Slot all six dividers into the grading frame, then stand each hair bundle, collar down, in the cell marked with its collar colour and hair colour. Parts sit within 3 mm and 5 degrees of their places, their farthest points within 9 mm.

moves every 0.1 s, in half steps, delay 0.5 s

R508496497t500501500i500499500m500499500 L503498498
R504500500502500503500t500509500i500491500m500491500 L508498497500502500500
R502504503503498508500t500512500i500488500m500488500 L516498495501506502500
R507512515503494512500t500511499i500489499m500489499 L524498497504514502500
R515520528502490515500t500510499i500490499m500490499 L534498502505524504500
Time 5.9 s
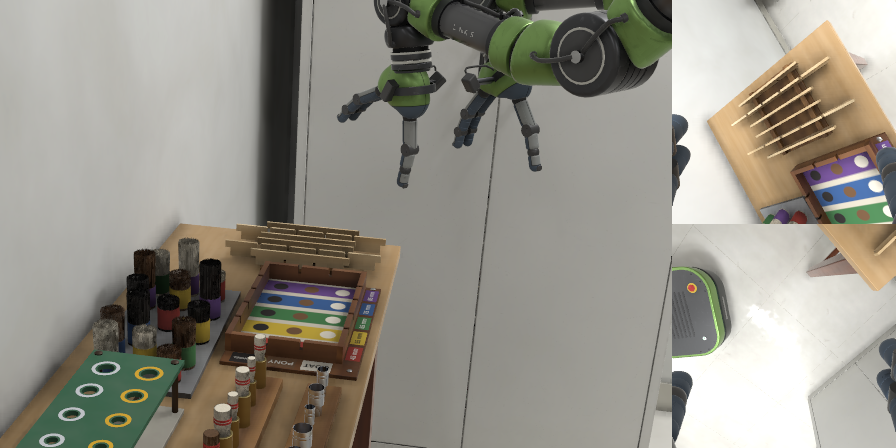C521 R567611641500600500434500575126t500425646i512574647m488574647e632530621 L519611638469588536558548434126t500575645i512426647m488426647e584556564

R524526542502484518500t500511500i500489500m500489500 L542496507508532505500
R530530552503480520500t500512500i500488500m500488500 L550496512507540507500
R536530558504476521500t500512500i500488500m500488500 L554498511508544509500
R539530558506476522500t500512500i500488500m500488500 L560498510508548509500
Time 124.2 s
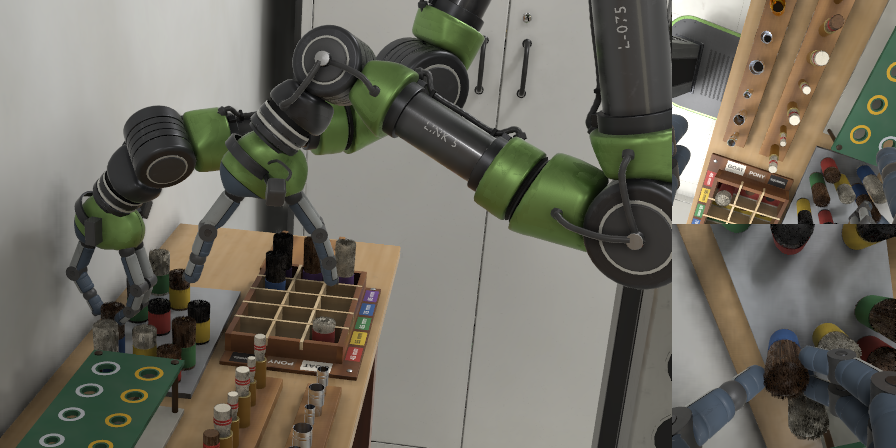C521 R434642551500600500595500468022t500480645i512519646m488519646e529572578 L483609508500600500401500487126t500575645i512426647m488426647e574577471

R606486591500522500500t500509497
R608490590500522500500m500491497
R608492590502522499500i500493498
R608492590501522497500
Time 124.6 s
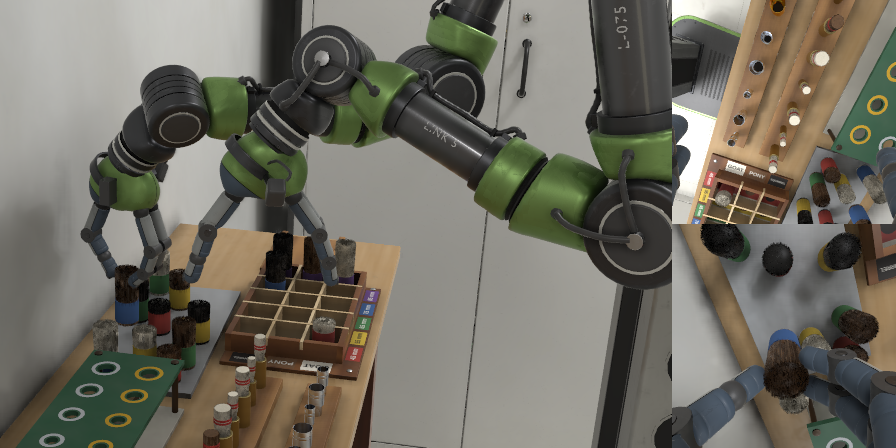C521 R441629557500600500593500463022t500480645i512519646m488519646e540576583 L483609508500600500401500487126t500575645i512426647m488426647e574577471

R608490590501522497500
R608490590500522500500
R607490588500520500500
R607492588500520500500
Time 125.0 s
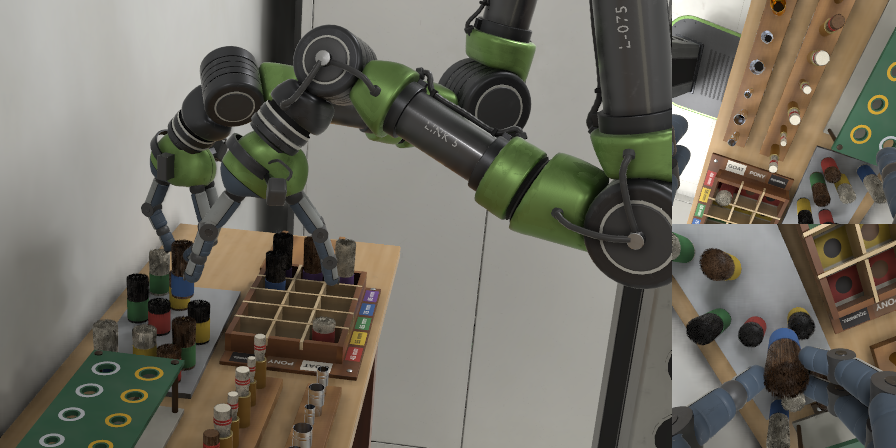C521 R458627571499600499588500452022t500480645i512519646m488519647e558580591 L484609508500600500401500487126t500575645i512426647m488426647e574577471

R601506584502520499500
R593532575502518499500
R573554557502514499500
R547564537502510499500
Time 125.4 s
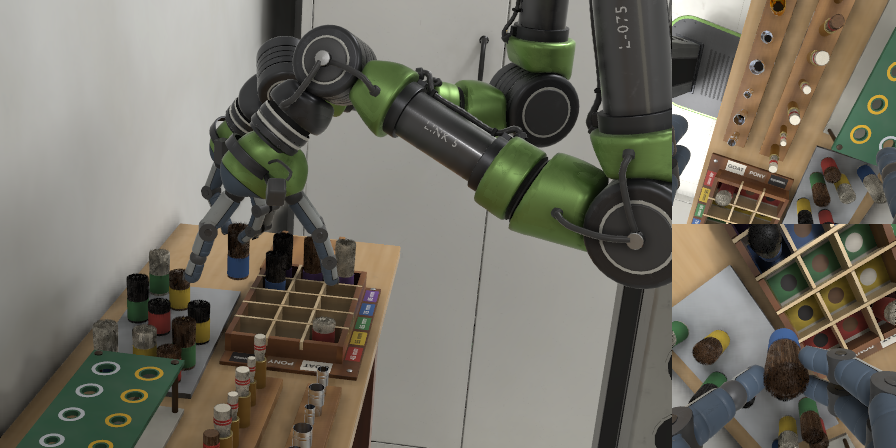C521 R473626584500600499582500443022t500480645i512519646m488519647e571580594 L483609508500600500401500487126t500575645i512426647m488426647e574577471

R523554519
R509534507
hold
hold
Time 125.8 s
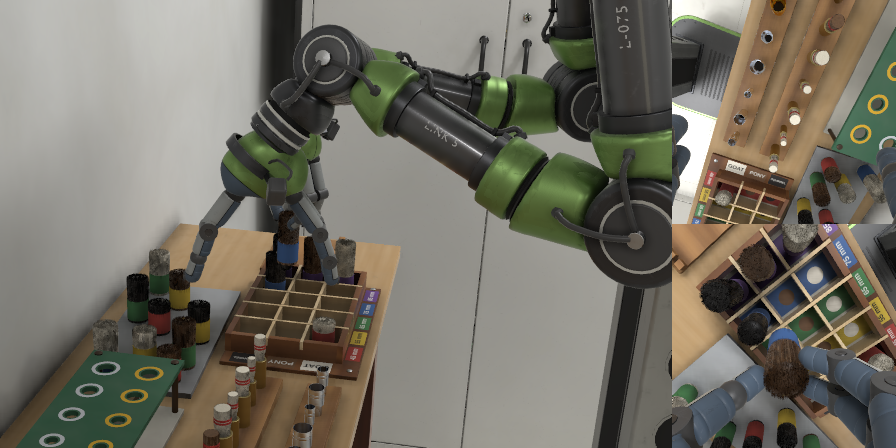C521 R489627598500600499575500434022t500480645i512519646m488519647e588578595 L484609508500600500401500487126t500575645i512426647m488426647e574577471

hold
hold
hold
hold
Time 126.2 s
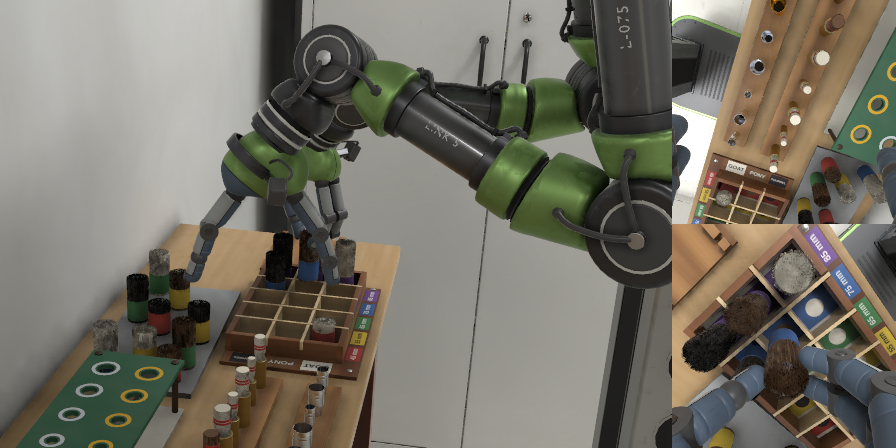C521 R495636603500600500572500431022t500480645i512519646m488519647e594576594 L484609508500600500401500487126t500575645i512426647m488426647e574577471

R499500498
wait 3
R501518497
R501536497
R501544497
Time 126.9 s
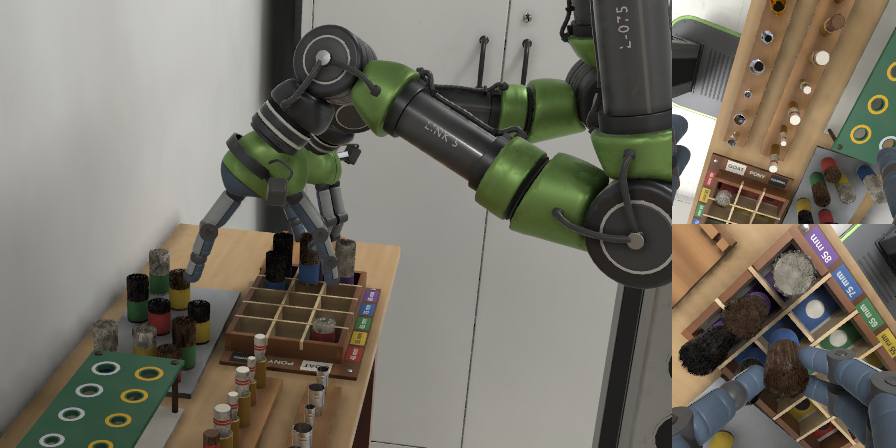C521 R495636603500600500572500431022t500480645i512519646m488519647e594576594 L484609508500600500401500487126t500575645i512426647m488426647e574577471

R499538498
R499528498
R500520500
hold
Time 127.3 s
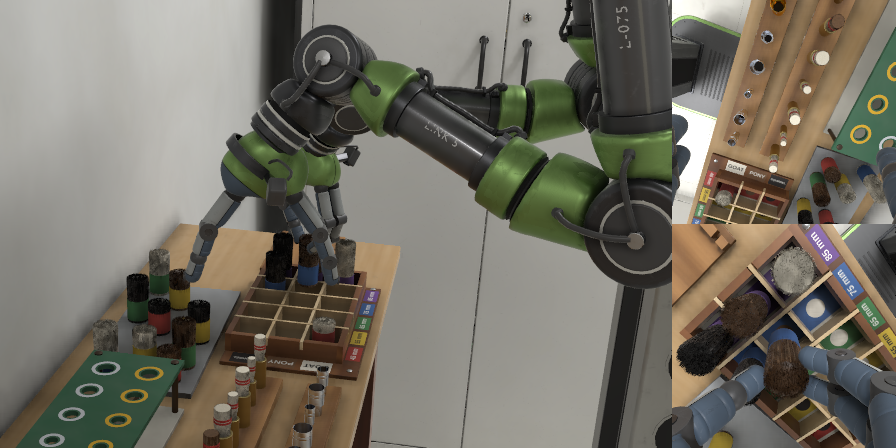C521 R495639603500600500572500431022t500480645i512519646m488519647e594576595 L484609508500600500401500487126t500575645i512426647m488426647e574577471

hold
R502502499
hold
hold
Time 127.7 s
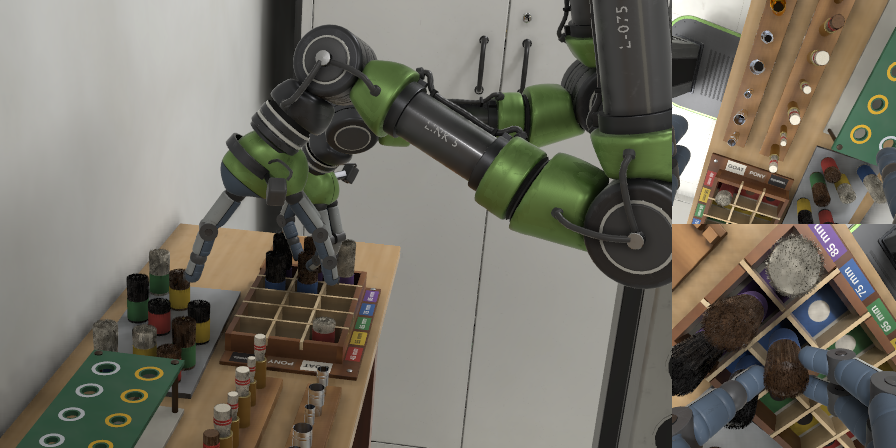C521 R495644602500600500572500431022t500480645i512519646m488519647e593577595 L484609508500600500401500487126t500575645i512426647m488426647e574577471

Rt500504499i500496499m500496499
Rt500500501i500500501m500500501
Rt500499500i500502500m500502500
Rt500498500i500503500m500503500
Rt500497499i500504499m500504499
Ri500503500
Rt500498500i500503500m500503500
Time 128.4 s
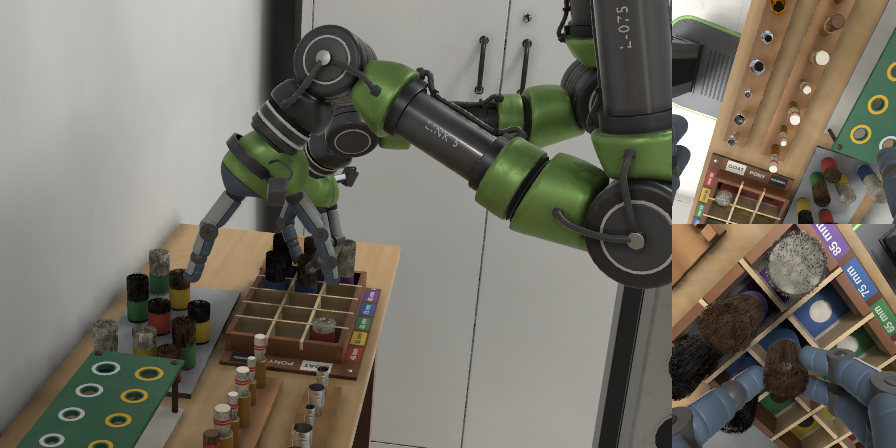C521 R495645602500600500572500431022t500479645i512518646m488519647e593577595 L484609508500600500401500487126t500575645i512426647m488426647e574577471

hold
R502490499m500502500
R500472500t500499500i500501500
R509454507500504500500m500501500
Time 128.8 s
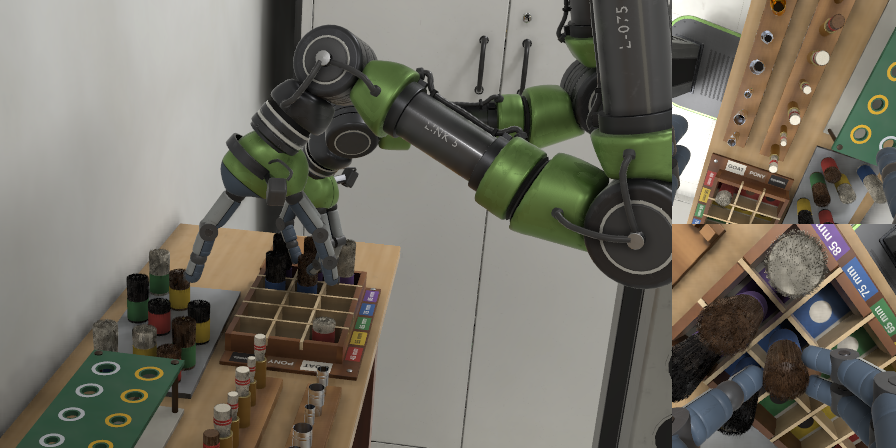C521 R495645602500600500572500431029t500476645i512522646m488522646e593577595 L484609508500600500401500487126t500575645i512426647m488426647e574577471

R524444516500508500500
R545450531500516500500
R565468543500522500500
R569486548500524500500
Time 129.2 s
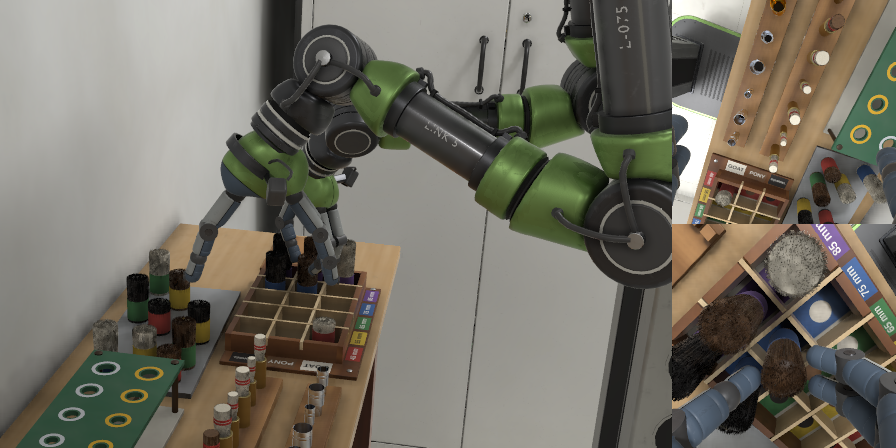C521 R495644602500600500572500431033t500475645i512524646m488525646e593577595 L484609508500600500401500487126t500575645i512426647m488426647e574577471

R562496542500520500500t500499501
R544500530500514500500
hold
R509500507502504499500
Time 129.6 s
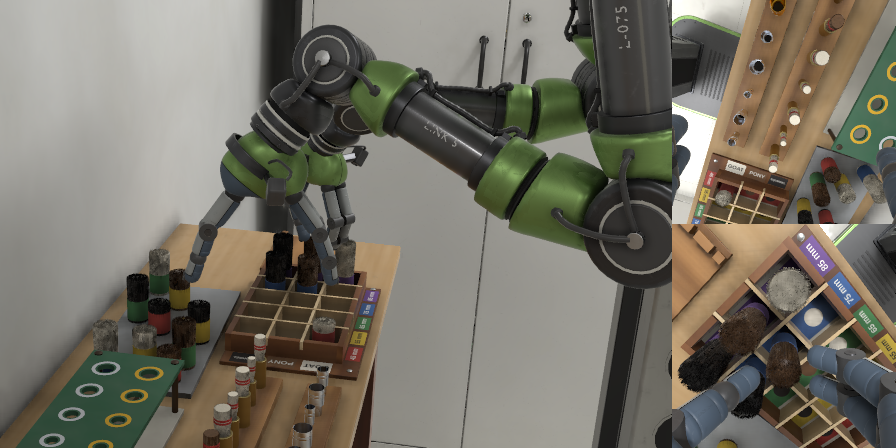C521 R499636605500600500568500427033t500474645i512525646m488525646e596576594 L483609508500600500401500487126t500575645i512426647m488426647e574577471

hold
hold
hold
R484500483500498500500
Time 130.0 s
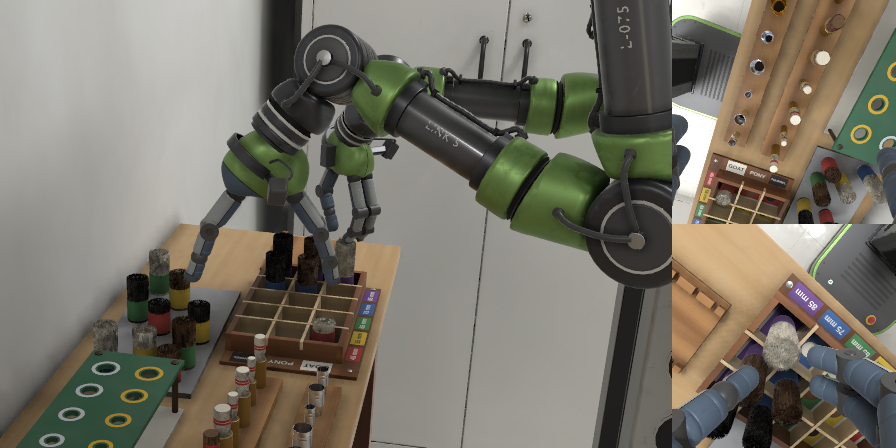C521 R508635612500600500560500420034t500473646i512525646m488525646e604572590 L484609508500600500401500487126t500575645i512426647m488426647e574577471

R466500464500496500500
R438500439500494500500
R418500421500492500500
R405502409500490500500
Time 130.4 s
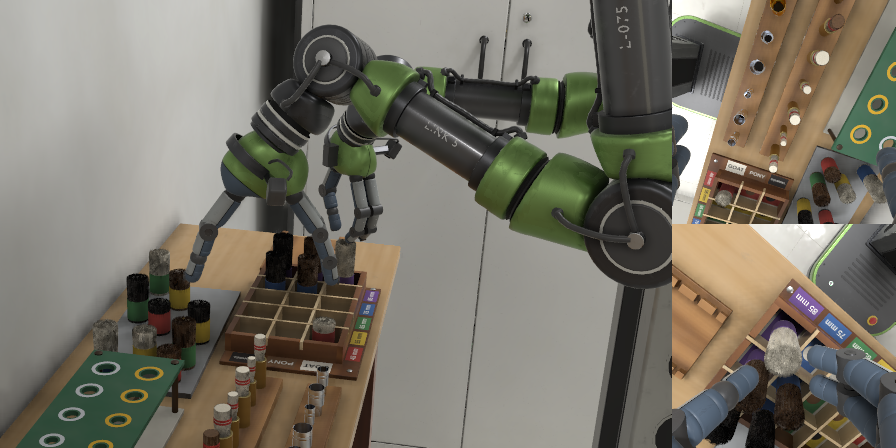C521 R509635612500600500559500419035t500473646i512525646m488525646e605572589 L484609508500600500401500487126t500575645i512426647m488426647e574577471

R398502403498490501500
R397502399498490501500
R399500399498490501500
R399500399500490500500
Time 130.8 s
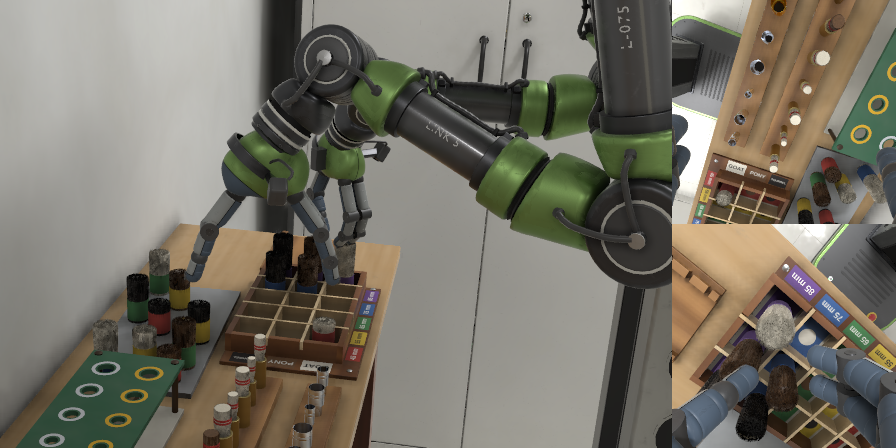C521 R503636606500600501561501421035t500473646i512525646m488525646e601574593 L484609508500600500401500487126t500575645i512426647m488426647e574577471

R399500399500490500500
R399500399500490500500
R399500399498490501500
R399500401498490501500
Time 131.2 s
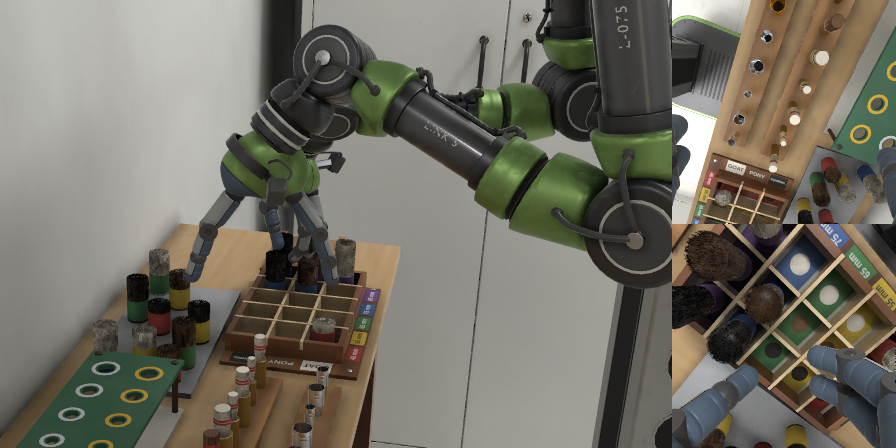C521 R484636589500600500566500425035t500473646i512525646m488525646e579579597 L483609508500600500401500487126t500575645i512426647m488426647e574577471

R399500401498488501500
R399500400498488501500
R399500400498490501500
R402500402498490501500
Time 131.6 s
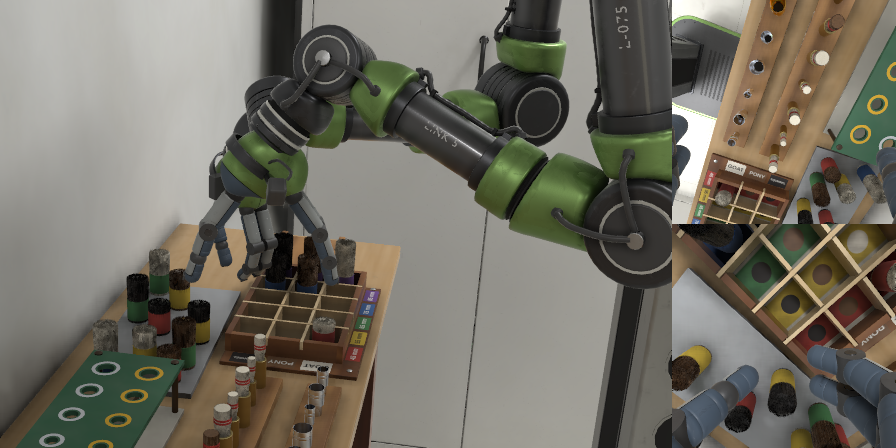C521 R469637574500600501570501428035t500473646i512525646m488525646e565580593 L483609508500600500401500487126t500575645i512426647m488426647e574577471

R406500406498490501500
R419500418498490501500
R436498437
R463498461
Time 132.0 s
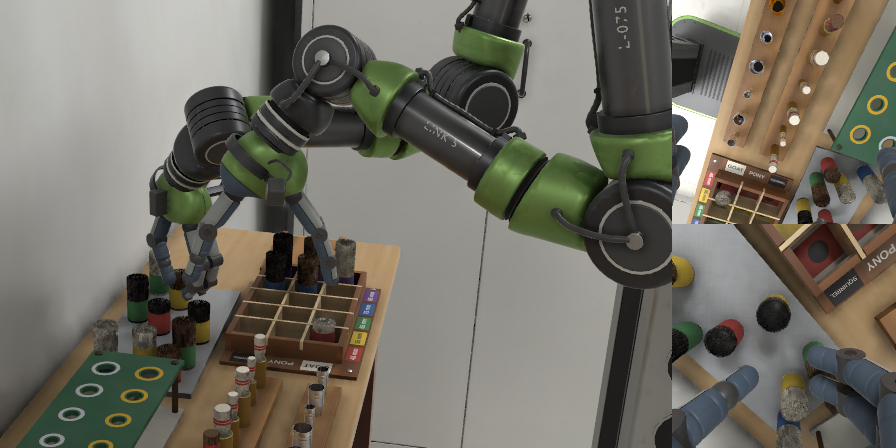C521 R452637558500600500574500433035t500473646i512525646m488525646e546578584 L483609508500600500401500487126t500575645i512426647m488426647e574577471

hold
hold
hold
hold
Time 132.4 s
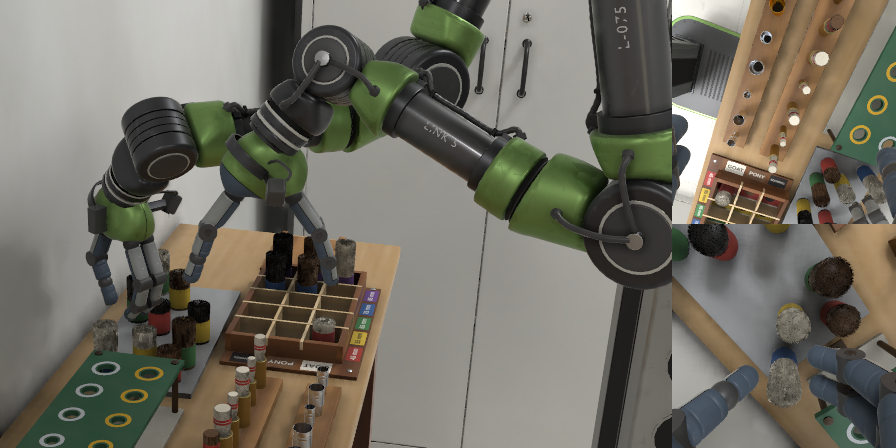C521 R437638543501600500577500437035t500473646i512525646m488525646e528570573 L483609508500600500401500487126t500575645i512426647m488426647e574577471

hold
R501498502
hold
R502498504
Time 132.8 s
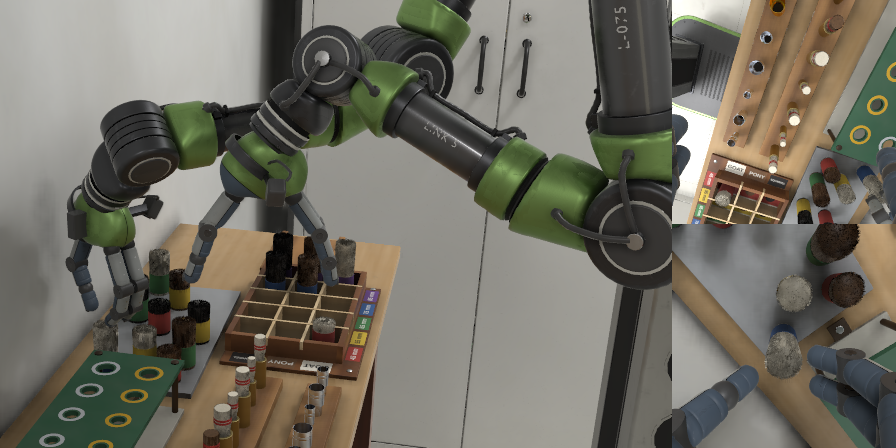C521 R434637540500600500578500437035t500473646i512525646m488525646e522566569 L483609508500600500401500487126t500575645i512426647m488426647e574577471

R502498504
hold
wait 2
R502512499
R502524499
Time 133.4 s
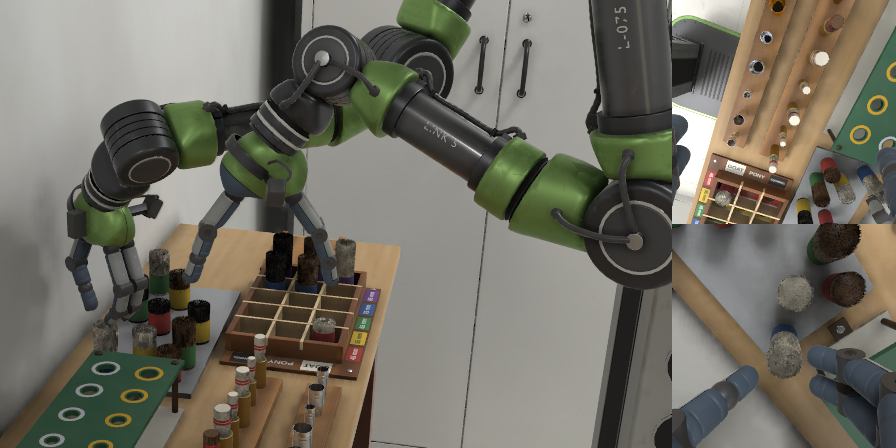C521 R434637540500600500578500437035t500473646i512525646m488525646e522566569 L483609508500600500401500487126t500575645i512426647m488426647e574577471

R502534499
R503534501
R503526501
hold
hold
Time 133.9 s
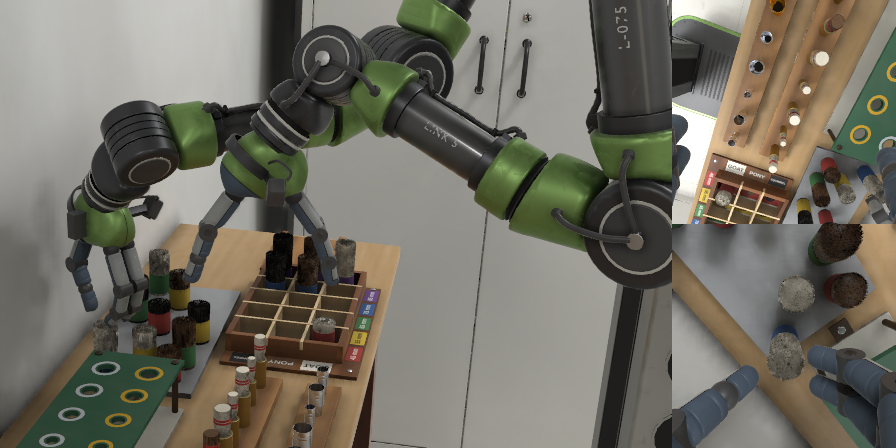C521 R434639540500600500578500437035t500473646i512525646m488525646e522566569 L483609508500600500401500487126t500575645i512426647m488426647e574577471

hold
hold
Rt500506500i500495500m500496500
hold
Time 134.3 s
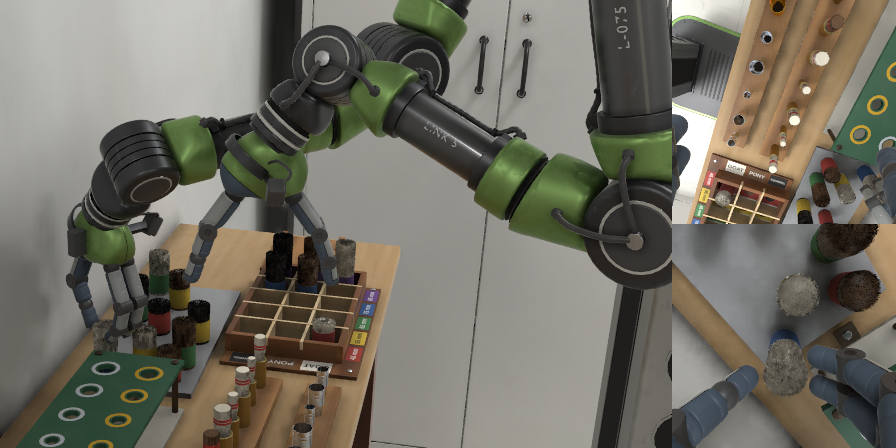C521 R434644540500600500578500437035t500473646i512525646m488525646e521565569 L483609508500600500401500487126t500575645i512426647m488426647e574577471

Rt500506500m500495500
Rt500506500i500495500m500496500
Rt500501500i500499500m500496500
Rt500503499m500499500
Rt500507497i500496498m500496498
Rt500511496i500493498m500494498
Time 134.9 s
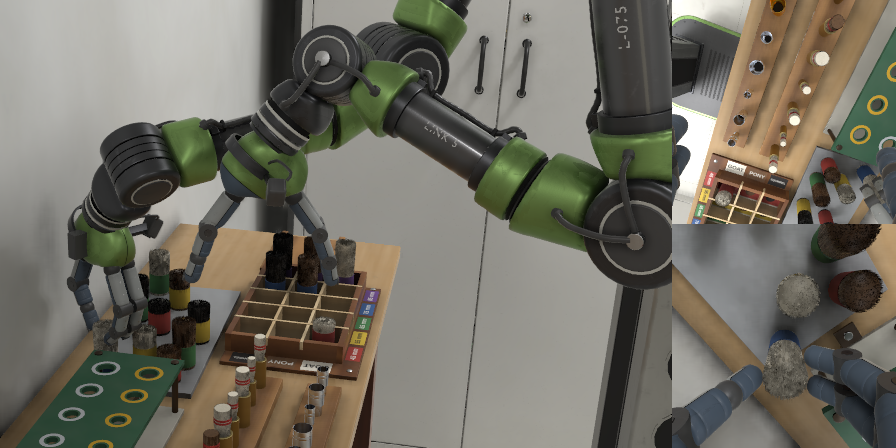C521 R434644540500600500578500437028t500477646i512521646m488522646e521565569 L483609508500600500401500487126t500575645i512426647m488426647e574577471

R501486502t500511495i500491497m500492497
R501462502t500510496
R507430508
R519404516t500509497m500491497
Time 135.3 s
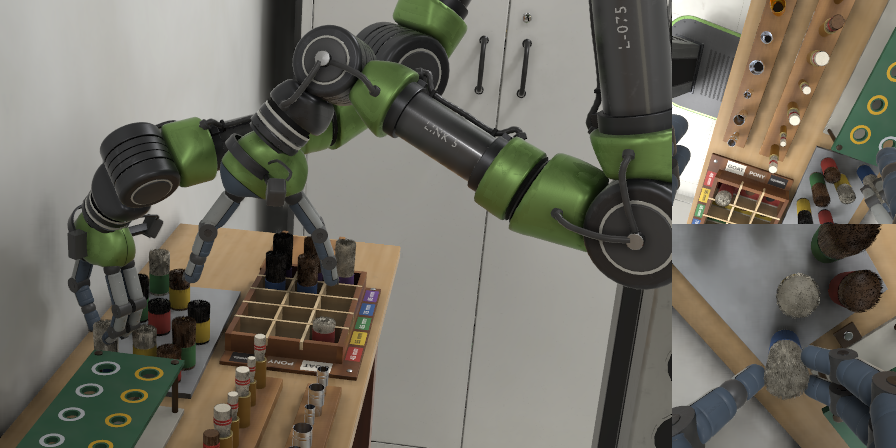C521 R434644540500600500578500437024t500480646i512520647m488520647e521565569 L483609508500600500401500487126t500575645i512426647m488426647e574577471

R542402535500502500500
R571422558
R594450578
R610474591502504499500
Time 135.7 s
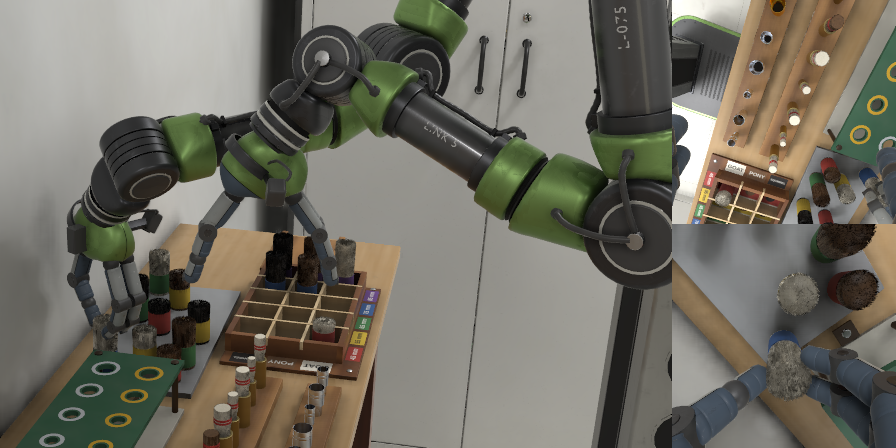C521 R433639540500600500578500437021t500482645i512520646m488520646e522566569 L483609508500600500401500487126t500575645i512426647m488426647e574577471

R614486596
R616492595502504499500
R616494595500504500500
R616494593499504498500
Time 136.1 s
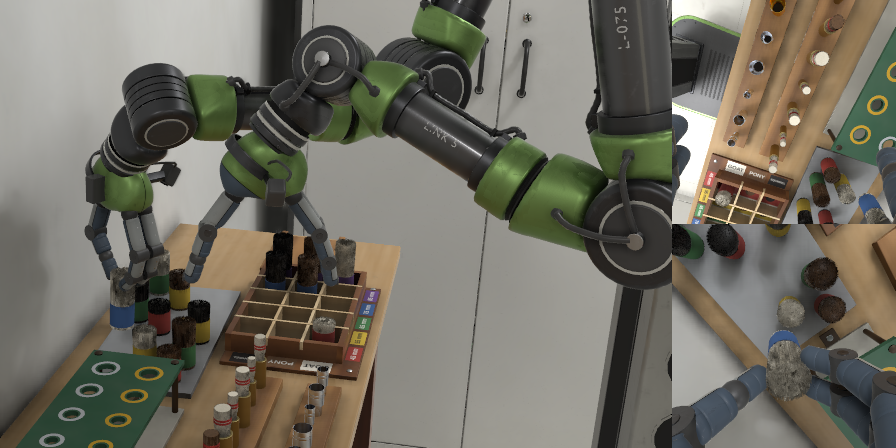C521 R442626547500600499577500437021t500482645i512520646m488520646e533573576 L483609508500600500401500487126t500575645i512426647m488426647e574577471

R614494594499504498500
R614494594502504499500
R614494594502504499500
R616494594502504499500
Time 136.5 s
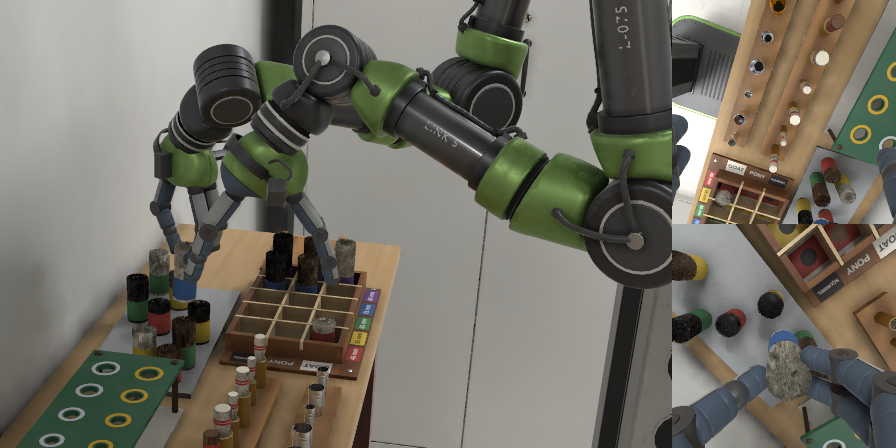C521 R458624561500600500576500435021t500482645i512520646m488520646e547578584 L484609508500600500401500487126t500575645i512426647m488426647e574577471

R616496594
R616498594500504500500
R609514588
R596542578502504499500
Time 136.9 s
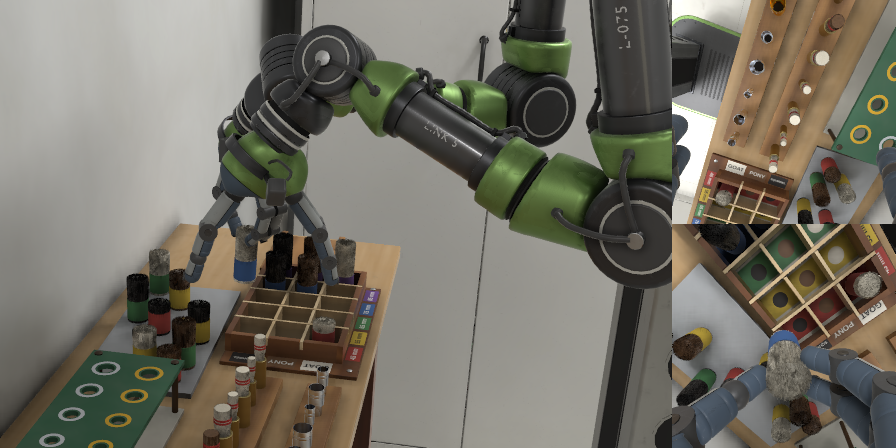C521 R476623576500600499575500434021t500482645i512520646m488520646e567580594 L483609508500600500401500487126t500575645i512426647m488426647e574577471

R575564558
R547574537
R525562518
R509538507
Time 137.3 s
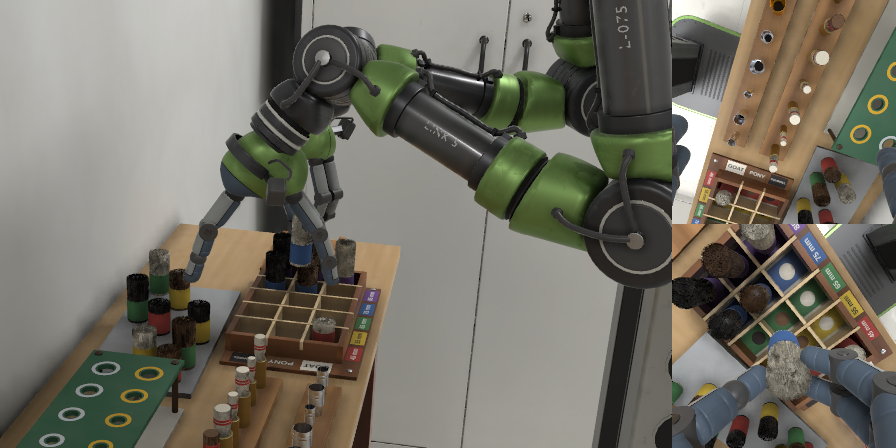C521 R495623592500600499573500432021t500482645i512520646m488520646e589578599 L484609508500600500401500487126t500575645i512426647m488426647e574577471

hold
hold
hold
hold
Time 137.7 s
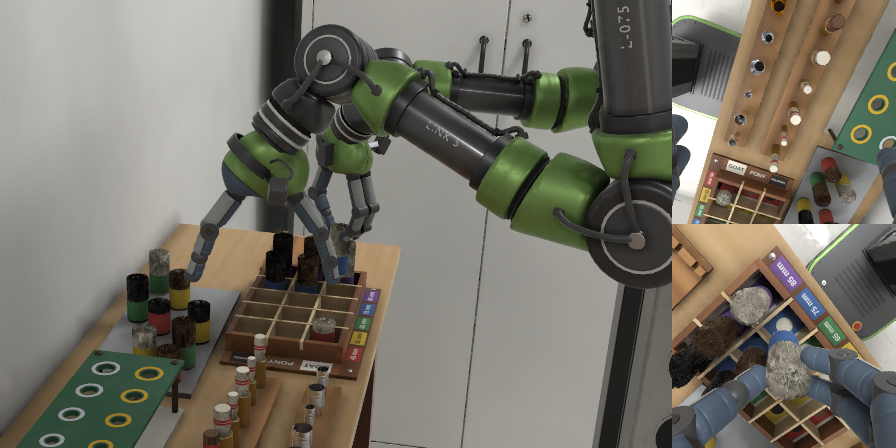C521 R507634601500600500572500431021t500482645i512520646m488520646e605572597 L484609508500600500401500487126t500575645i512426647m488426647e574577471

hold
hold
R499500498
Rt500508498i500491497
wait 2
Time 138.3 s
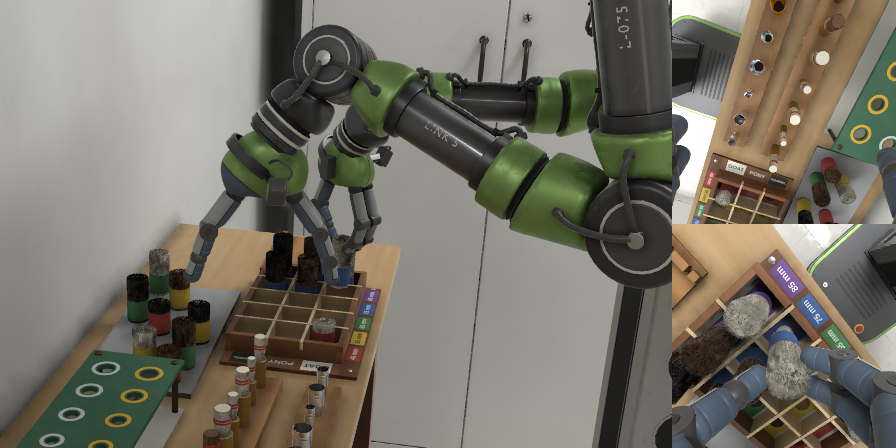C521 R507636601500600500572500431021t500482645i512520646m488520646e605572597 L484609508500600500401500487126t500575645i512426647m488426647e574577471

R502518499
R502536499
R502544499
R502540499
R502530499
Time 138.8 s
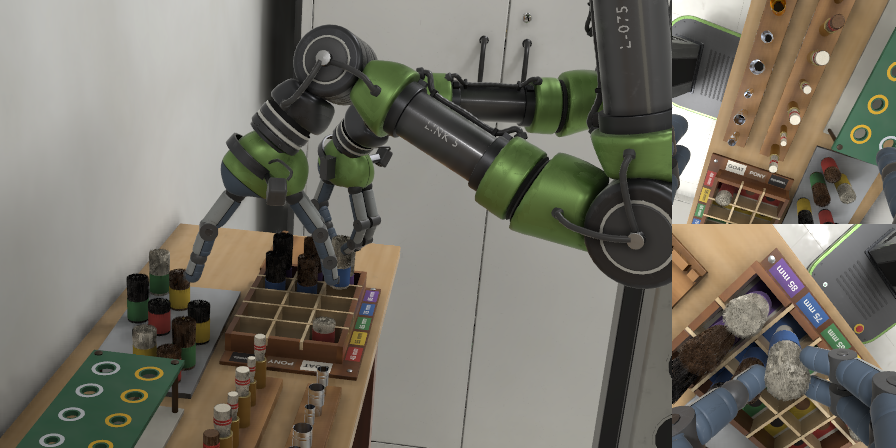C521 R507636601500600500572500431022t500481645i512519646m488519646e605572597 L484609508500600500401500487126t500575645i512426647m488426647e574577471

R502520499
R502512499
hold
hold
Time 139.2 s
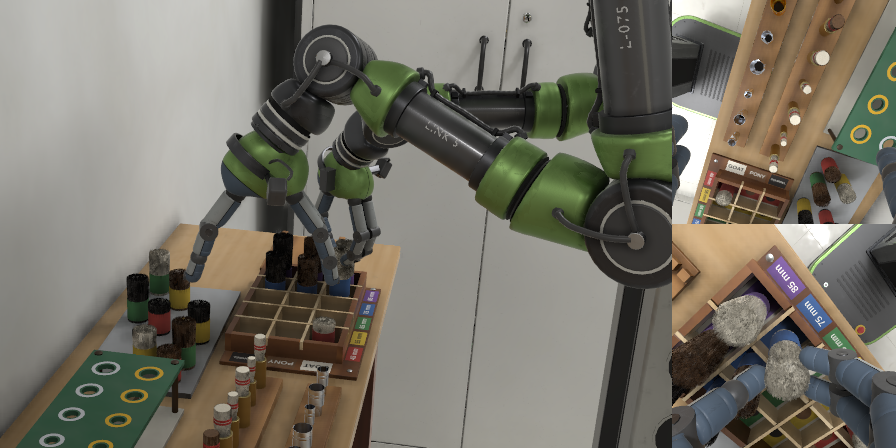C521 R507641601500600500572500431022t500481645i512519646m488519646e604572597 L484609508500600500401500487126t500575645i512426647m488426647e574577471

hold
Rt500505499i500496499m500496499
Rt500501500i500500501m500500501
Rt500499500i500502500m500502500
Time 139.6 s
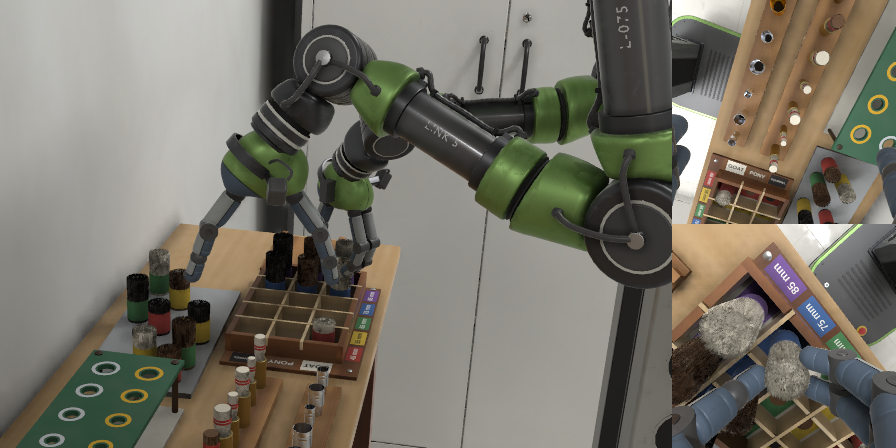C521 R507645601500600500572500431022t500481645i512519646m488519646e604572597 L484609508500600500401500487126t500575645i512426647m488426647e574577471

Rt500497500i500503500m500503500
Rt500496499i500504499m500504499
R500500500t500497500m500503500
Rt500497500i500501500m500501500
Ri500501500m500501500
R500486500i500501501
R497464499t500499500m500501501
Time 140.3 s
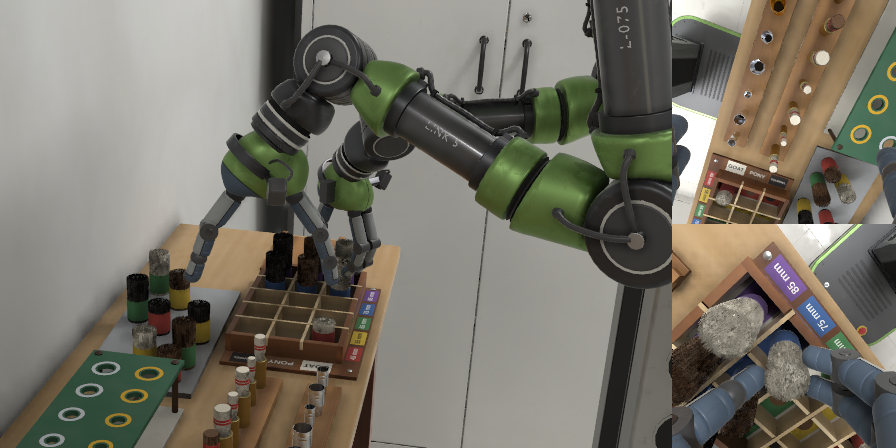C521 R507645601500600500572500431028t500477645i512522646m488522646e604572597 L484609508500600500401500487126t500575645i512426647m488426647e574577471

R475456493500502500500
R434466481499506503500
R397482470497508503500
R374492465497508503500
R365496464497508503500
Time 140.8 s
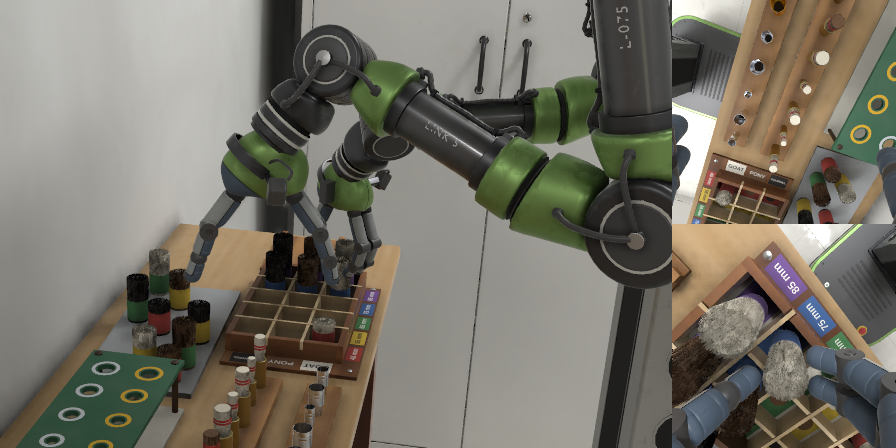C521 R507644601500600500572500431033t500475645i512524646m488524646e604572597 L484609508500600500401500487126t500575645i512426647m488426647e574577471

R362496463497510503500
R364496462497510503500
R366496462497510503500
R366496462497510503500
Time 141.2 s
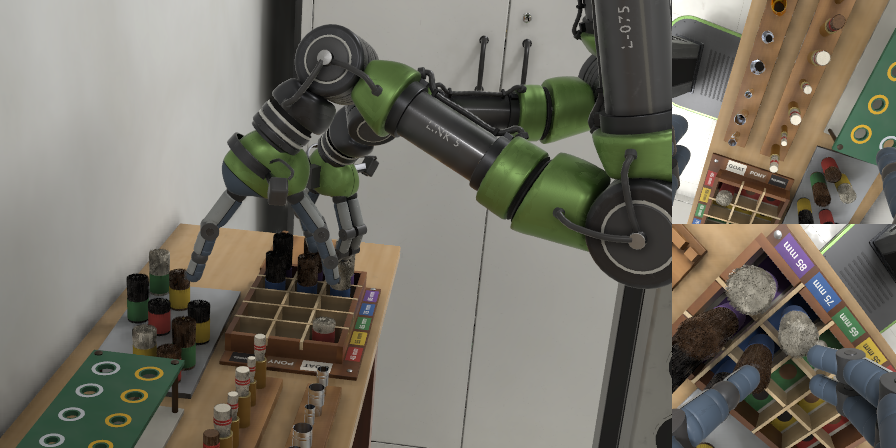C521 R497639598499600499570500429034t500474645i512525647m488525647e592577597 L484609508500600500401500487126t500575645i512426647m488426647e574577471

R366496462496510506500
R367496463496510506500
R369496465498510505500
R384500469497508503500
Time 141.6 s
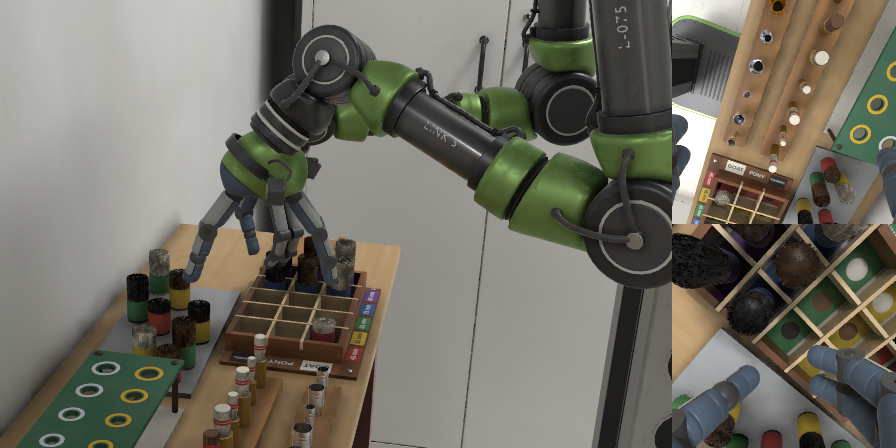C521 R477639593498600498567500426034t500474645i512525647m488525647e575580595 L483609508500600500401500487126t500575645i512426647m488426647e574577471

R410506474497506503500
R441510483
R470506490499502503500
hold
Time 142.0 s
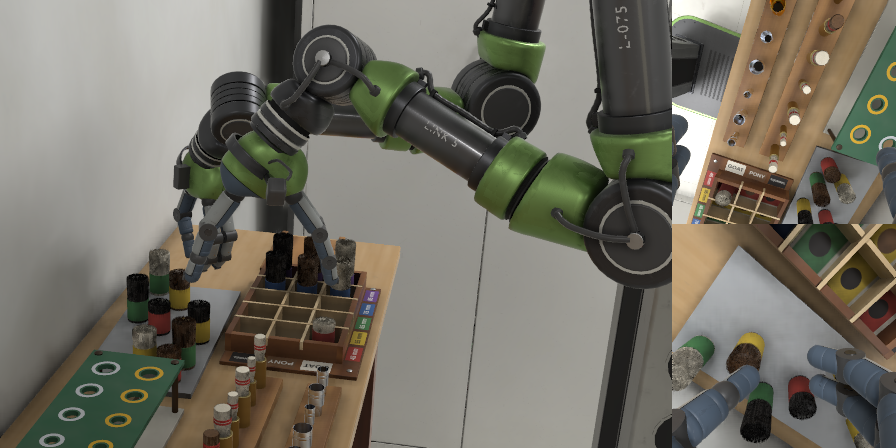C521 R455639587496600496563500422034t500474645i512525647m488525647e553580591 L483609508500600500401500487126t500575645i512426647m488426647e574577471

hold
hold
hold
R503514501
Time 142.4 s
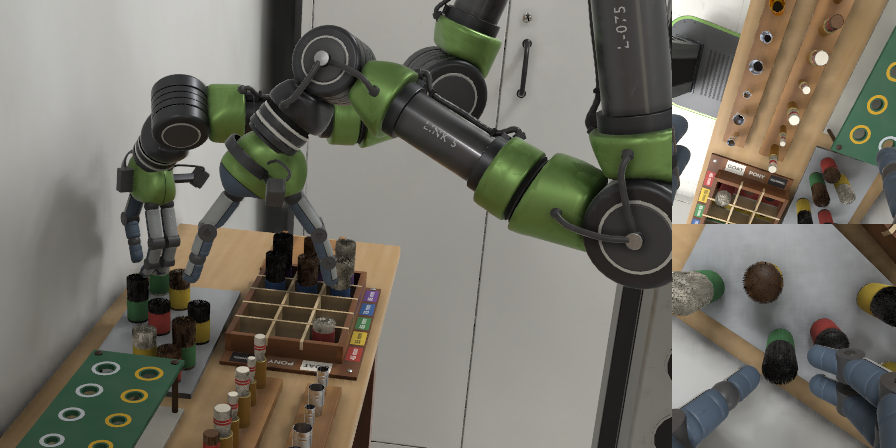C521 R438640582494600495560500420034t500474645i512525647m488525647e536575587 L483609508500600500401500487126t500575645i512426647m488426647e574577471

R503526501
R503536501
R503536501
R503526501
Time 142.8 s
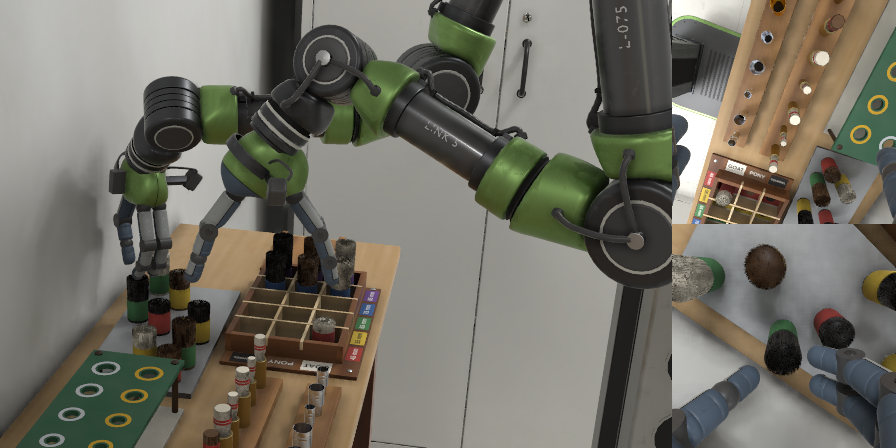C521 R436640582493600495559500419034t500474645i512525647m488525647e535575587 L484609508500600500401500487126t500575645i512426647m488426647e574577471

hold
hold
hold
hold
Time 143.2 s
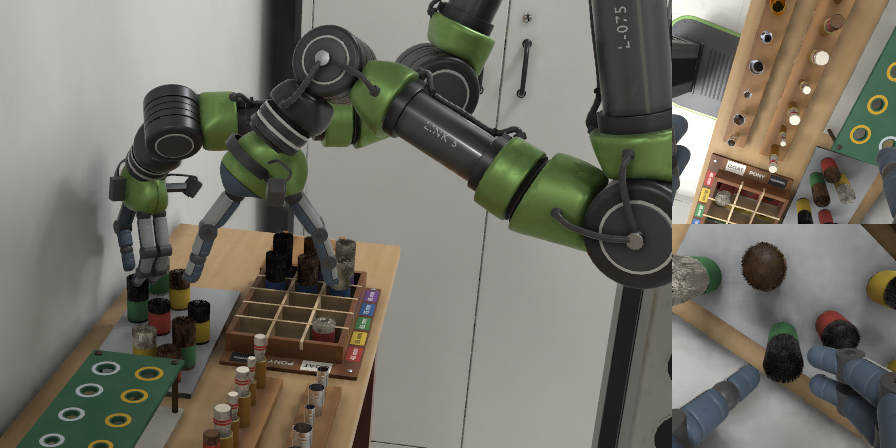C521 R436643582493600495559500419034t500474645i512525647m488525647e534575587 L483609508500600500401500487126t500575645i512426647m488426647e574577471

hold
hold
R503498501
hold
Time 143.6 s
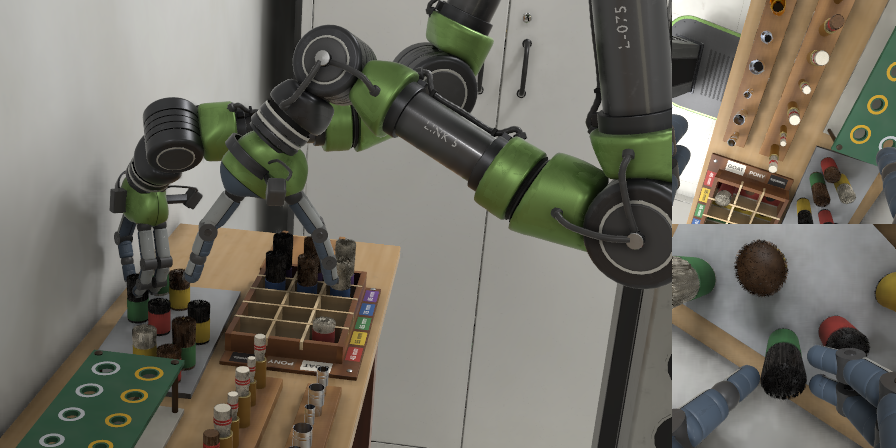C521 R436647582493600495559500419034t500474645i512525647m488525647e534575587 L483609508500600500401500487126t500575645i512426647m488426647e574577471

hold
R503498501t500505500i500495500m500494500
hold
Rt500505500i500495500m500494500
Rt500505500i500495500m500494500
Rt500499500i500495500m500499500
Rt500502500i500499500m500498499
Rt500506498i500497499m500495498
Rt500511496i500495498m500492497
R503488501t500509497m500493498
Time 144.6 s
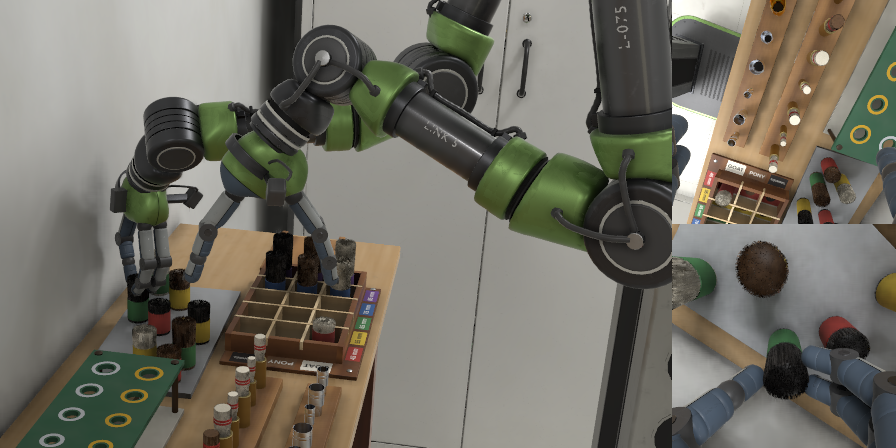C521 R436647582493600495559500419025t500478646i512520647m488520647e534575587 L483609508500600500401500487126t500575645i512426647m488426647e574577471

R502468499i500494498
R506442500
R513414501m500492498
R538414508
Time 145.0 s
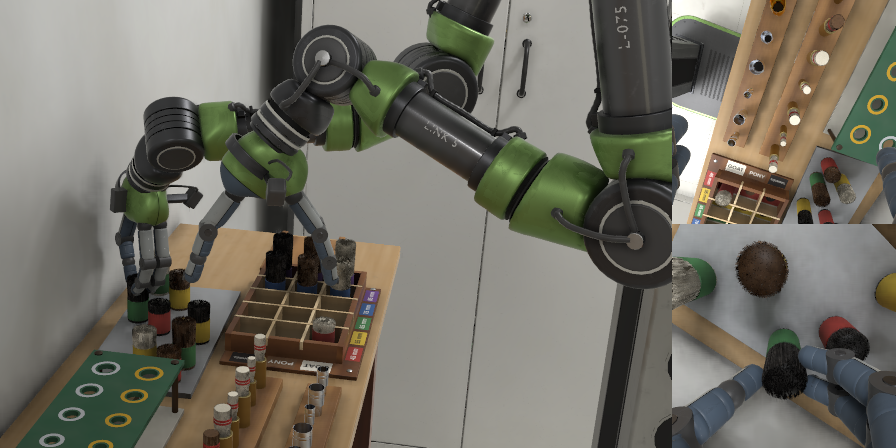C521 R436647582493600495559500419024t500478646i512519647m488519647e534575587 L483609508500600500401500487126t500575645i512426647m488426647e574577471

R571434516
R603468525t500510497i500493497m500491497
R620494529t500511497i500492497
R625512531t500511496m500490496
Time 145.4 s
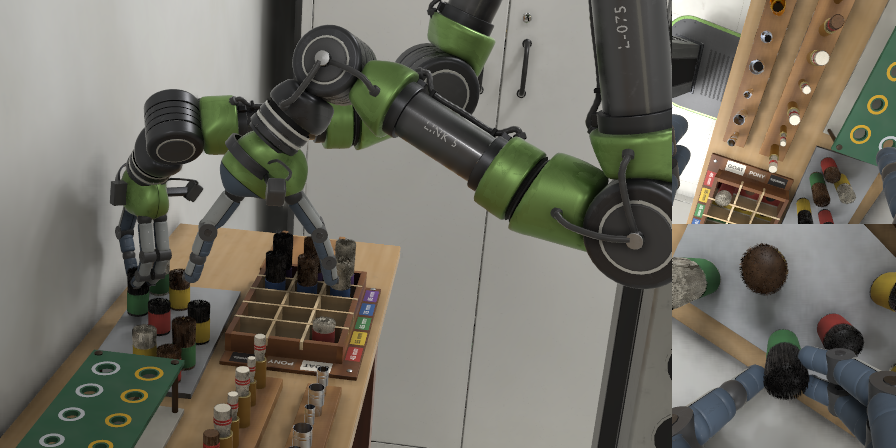C521 R436643582493600495559500419022t500480645i512518647m488519647e535575587 L483609508500600500401500487126t500575645i512426647m488426647e574577471

R627520531
R625524531m500490497
R622522530
R607524526
